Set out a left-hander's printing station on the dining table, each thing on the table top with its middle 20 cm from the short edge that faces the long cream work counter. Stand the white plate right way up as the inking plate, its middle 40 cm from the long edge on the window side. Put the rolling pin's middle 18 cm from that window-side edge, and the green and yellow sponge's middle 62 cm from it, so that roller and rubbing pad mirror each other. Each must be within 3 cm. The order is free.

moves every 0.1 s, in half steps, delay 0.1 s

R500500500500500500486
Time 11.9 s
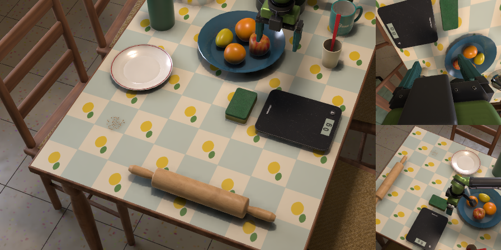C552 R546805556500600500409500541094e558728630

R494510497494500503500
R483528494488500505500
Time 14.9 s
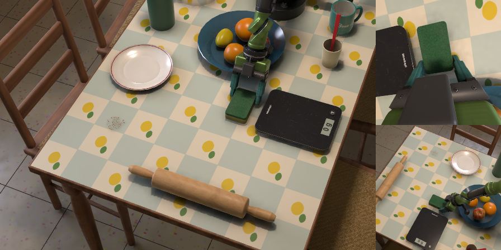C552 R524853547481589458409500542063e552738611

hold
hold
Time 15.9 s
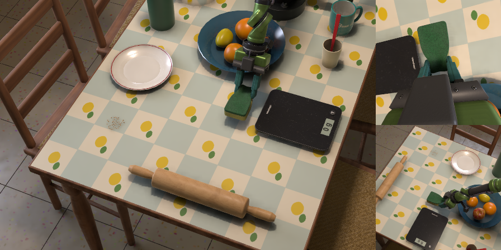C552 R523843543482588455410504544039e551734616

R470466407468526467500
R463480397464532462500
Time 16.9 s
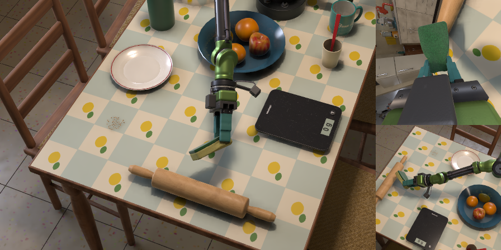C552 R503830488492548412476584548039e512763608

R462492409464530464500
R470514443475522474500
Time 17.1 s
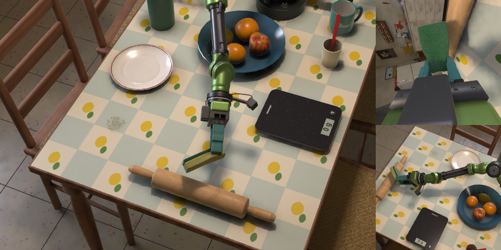C552 R499828478488537408494592538039e509774604

R490536477487512487500
R503538508
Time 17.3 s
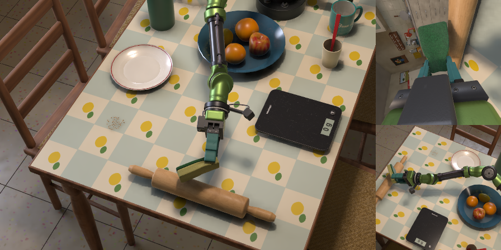C552 R496830473484531406504595531039e508784600

R515530527
R520516538498500500500
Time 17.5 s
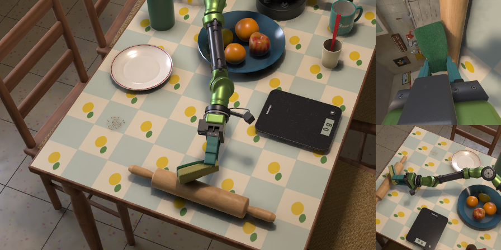C552 R497834475483530406505596529039e506789601

R523508542
R518502536
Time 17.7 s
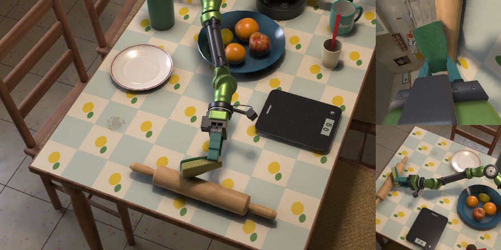C552 R499835479483529406505596528039e503790604

R513498525
R505484512
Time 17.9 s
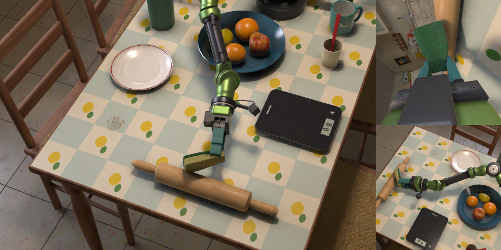C552 R501835483483529406505596528039e501789607

R500468500
R497466494
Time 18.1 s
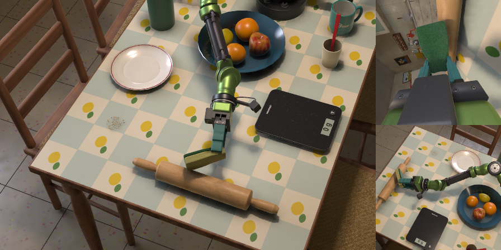C552 R501833484483529406505596528039e500787609

R497470492
R500480496
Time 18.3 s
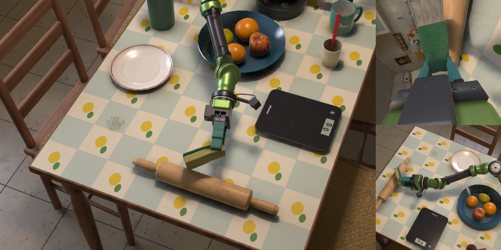C552 R501829483483529406505596529039e501783608

hold
hold
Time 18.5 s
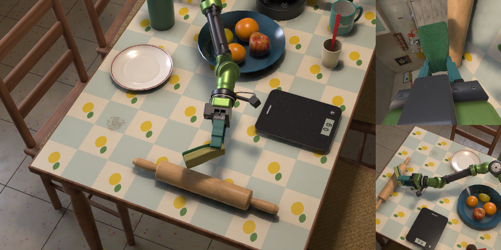C552 R501827483483529406505596529039e502781608

hold
R508504501507494507500
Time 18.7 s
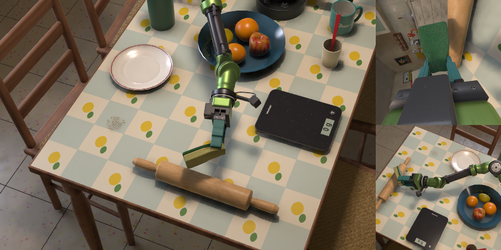C552 R501828483483529406505596529039e502781608

R520508502516486514500
R532512503525478524500
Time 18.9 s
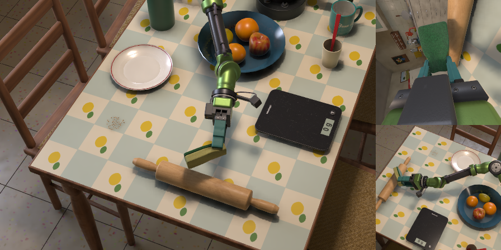C552 R502828483485532406500595532039e503780608

R539518504532474533500
R545518507534470539500
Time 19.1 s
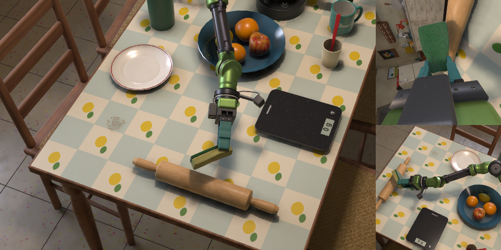C552 R506830483490540409487590541039e507774606

R545518509536468538500
R543518510538468538500
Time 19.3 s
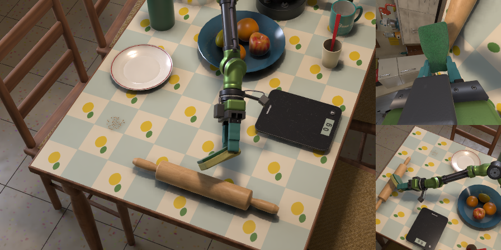C552 R511832484494551414469581550039e515766602

R545516507538468540500
R543516510538468540500
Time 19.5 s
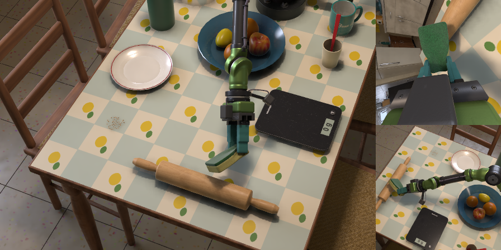C552 R516834485496562422451567556039e526761598

R541516512538468540500
R539516512536468540500
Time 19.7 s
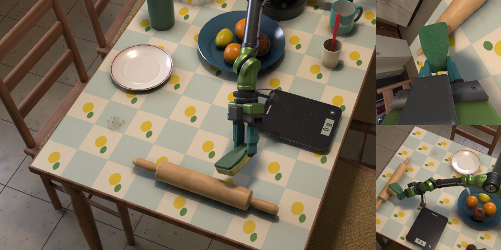C552 R521836486495572431435550557039e538759594

R539518510536468538500
R539526508536470538500
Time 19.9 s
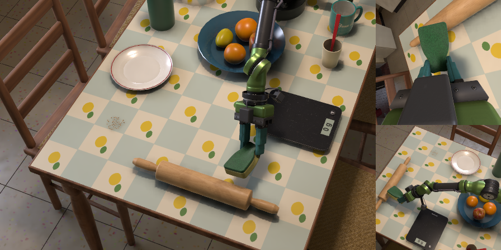C552 R526837487491580440422532553039e546759591

R537532506534472537500
R526546501525480526500
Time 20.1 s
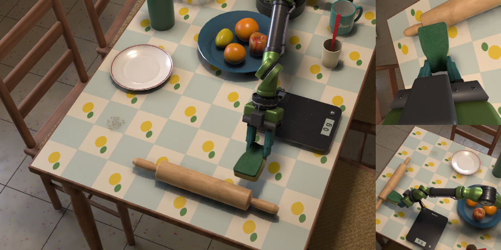C552 R530840488486585450413513547039e553762588

R514556495513490513500
R505552493507496505500
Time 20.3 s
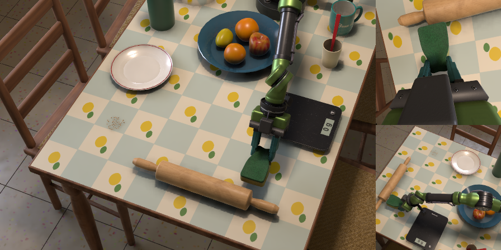C552 R532846488482588456409502542039e557766585

R501538494
R502522496
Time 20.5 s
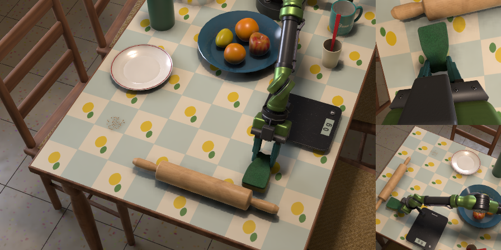C552 R533851487481588458409499541039e558771583

hold
hold
